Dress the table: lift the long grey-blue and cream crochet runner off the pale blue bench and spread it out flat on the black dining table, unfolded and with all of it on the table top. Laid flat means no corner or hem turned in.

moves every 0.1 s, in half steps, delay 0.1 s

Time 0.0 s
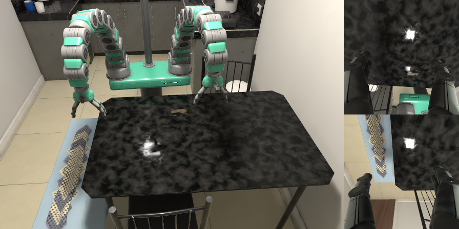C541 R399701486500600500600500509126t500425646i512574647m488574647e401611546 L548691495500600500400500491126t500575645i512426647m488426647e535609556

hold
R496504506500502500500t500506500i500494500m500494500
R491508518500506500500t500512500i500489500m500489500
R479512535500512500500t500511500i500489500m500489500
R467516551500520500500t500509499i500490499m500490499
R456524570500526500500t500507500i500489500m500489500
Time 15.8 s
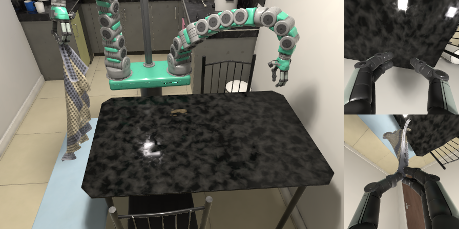C541 R379626524491594466590493457000t500493643i512511646m488506645e405575607 L648697544499600500485500599036t500527646i512474647m488474647e598624581

R583530489510474502500 L534502515501514497500
R585542488513480500500 L519500507499508498500
R588552489514486498500
R590558488516488497500 L500502500
R590560488516490497500
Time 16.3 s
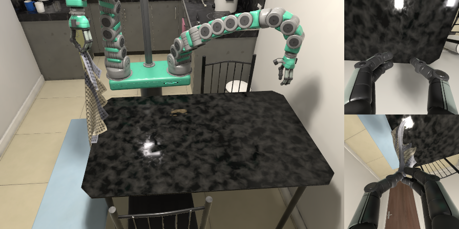C541 R402637522496597475597498475000t500493643i512511646m488506645e415578601 L654697547500600499495501600036t500527646i512474647m488474647e601626581

R590562488516490497500
R590562488516490497500
R591562487516490497500
R590562488516492497500
R590564488514492498500
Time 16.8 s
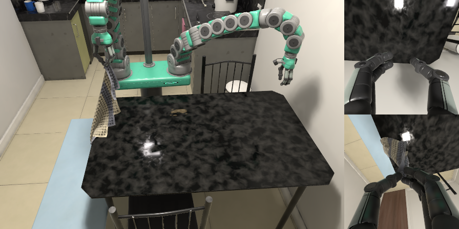C541 R427654520499599490599499484000t500493643i512511646m488506645e427585588 L654697547500600500494500600036t500527646i512474647m488474647e601626581

R592564489510494497500
R591562492507496497500
R589564491e557536475
R591566490502498499500
R587566492
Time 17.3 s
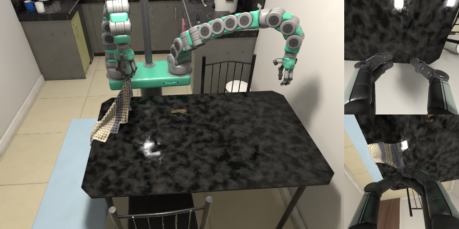C541 R451672517500600498599500488000t500493643i512511646m488506645e442595580 L654697547500600500494500600036t500527646i512474647m488474647e601626581

R590564493
R590564493
R589564491501500497500
R589566491
R590564493
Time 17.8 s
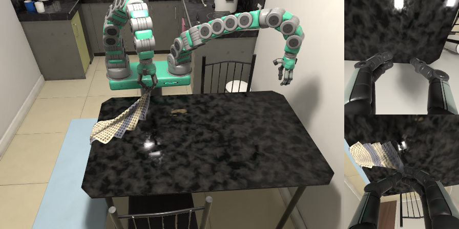C541 R473688516499600499599500488000t500493643i512511646m488506645e454604575 L654697547500600500494500600036t500527646i512474647m488474647e601626581

R590564493
R589566491499500498500
R588566489
R591564490
R591562490
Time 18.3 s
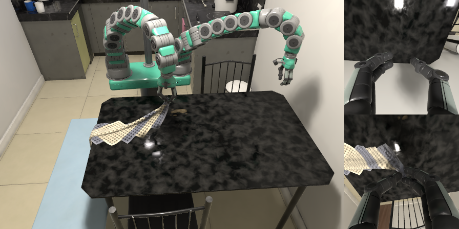C541 R499707514499600500599501488000t500493643i512511646m488506645e470621566 L654697547500600500494500600036t500527646i512474647m488474647e601626581

R591562492497500495500
R593558491496500491500
R595556495495500489500
R598550495492500488500
R598550497491500486500
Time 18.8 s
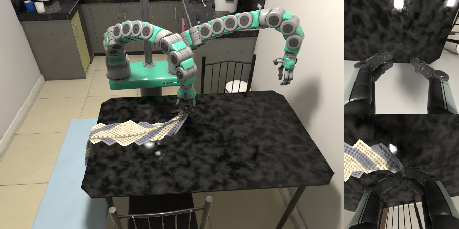C541 R525722513504600497599496488000t500493643i512511646m488506645e481637558 L654697547500600500494500600036t500527646i512474647m488474647e601626581

R598550497490500485500
R600548496488500484500
R598548495489500485500
R598548495490500485500
R599548495490500485500
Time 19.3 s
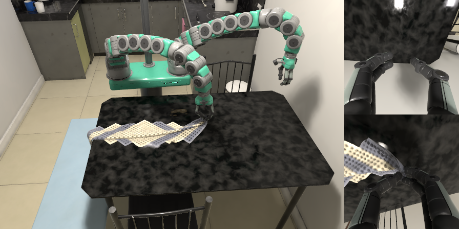C541 R549735513513599490598486489000t500493643i512511646m488506645e490650555 L654697547500600500494500600036t500527646i512474647m488474647e601626581

R599550495489500485500
R602546496488500484500
R600548496489500485500
R598546495489500485500
R590544497490500483500
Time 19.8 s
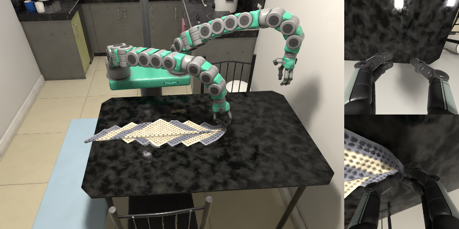C541 R578749513525595482596473490000t500493643i512511646m488506645e507676554 L654697547500600500494500600036t500527646i512474647m488474647e600626581

R584538495490500483500
R576534497489500485500
R567524497489500485500
R555522498490500485500
R545514496491500486500
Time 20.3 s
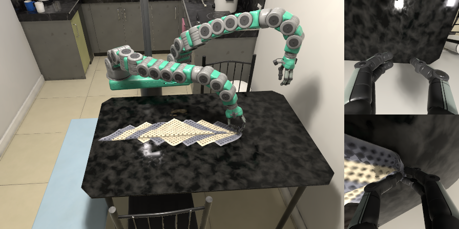C541 R599758513537590476592461493000t500493643i512511646m488507645e517693558 L654697547500600500494500600036t500527646i512474647m488474647e601626581

R532512498493500490500i500490496
R519510498
R506504495498500496500
hold
hold
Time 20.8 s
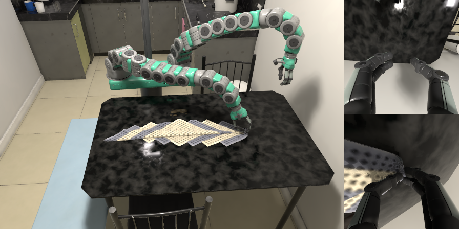C541 R605760513542587473589455495000t500494643i512512647m488507645e519697559 L654697547500600500494500600036t500527646i512474647m488474647e601626581

hold
hold
R502502499
Rt500505498i500492496m500495498
Rt500494501i500501499m500505501
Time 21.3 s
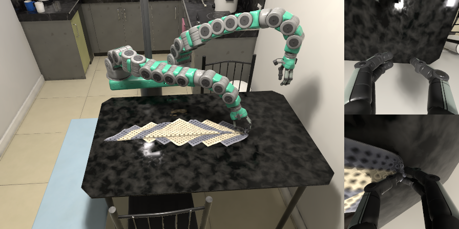C541 R605760513542587473589455495000t500493643i512512647m488507645e519697560 L654697547500600500494500600036t500527646i512474647m488474647e601626581

R500500500t500484503i500510500m500515502
Rt500481502i500513500m500517501
Rt500482502i500513500m500514501
Rt500486501i500507500
Rt500489501i500502500m500503500
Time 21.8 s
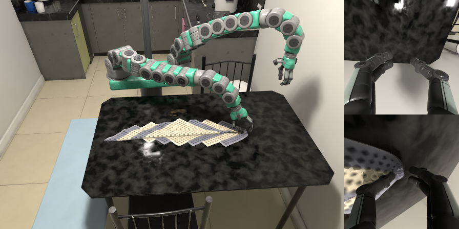C541 R606760513542586473589455495032t500476644i512526647m488524647e519697560 L654697547500600500494500600036t500527646i512474647m488474647e601626581

Rt500491501
Rt500492502
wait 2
R498500501t500498501i500497500m500497500 L496502500t500497500i500503500m500503500
R498492501500498500500t500502501 L488506499t500492498i500506499m500506499
R497476499497496499500t500503501m500498500 L479510497t500498500i500502500m500502500
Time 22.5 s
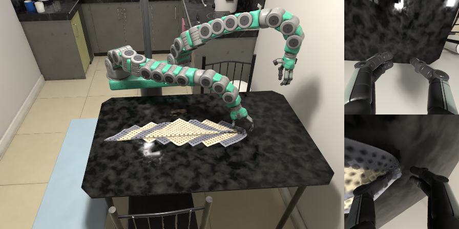C541 R605759513542587473589455495034t500472645i512524647m488524647e519696559 L653698547500600500495500600033t500526645i512475647m488475647e600625581

R494460501t500501500m500499500 L471514496t500492498i500506499m500506499
R481452502499500503500t500506498i500494499m500494499 L463518496t500501501i500500501m500500501
R465450506502504504500t500502500i500499500m500499500 L458522496i500499500m500499500
R443450505507512505500i500501500m500501500 L455524495
R422462508513518509500 L455522495i500499500m500499500
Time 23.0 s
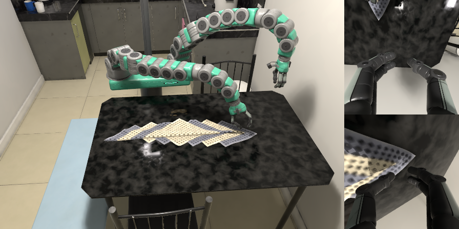C541 R600748514541587472590456495026t500477645i512520646m488520646e512681559 L644703546500600500494500600027t500522645i512478647m488478647e595621585

R408464511517522512500 L457522494t500501500
R398472513518524514500 L455524495
R395472512520526515500 L455524495
R397470512520528515500 L456522497
R398470513520528515500 L455524495
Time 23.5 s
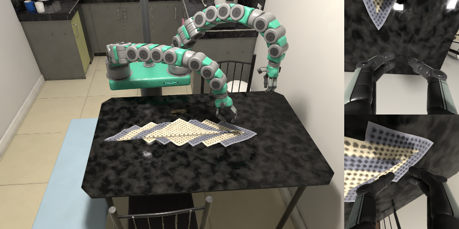C541 R573740516526594477590468470029t500477646i512523646m488522646e499659561 L632709544500600500495500600029t500523645i512477647m488477647e590618587

R399470515520526515500 L457524494
R396472514520526515500 L455526495
R399470515520526515500 L458524496
R399472515520528515500 L455524495
R399474515519526516500 L455522495
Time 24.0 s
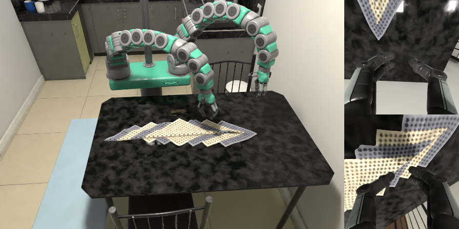C541 R545733519511599488581484444029t500477646i512523646m488523646e490641566 L621716543500600500494500600029t500524645i512477647m488477647e585618587

R398478513518526514500 L457522494
R396484514515528513500 L457524494
R397494516511528510500 L455524495
R394500515508528507500 L455524495
R394510515506526504500 L455526495
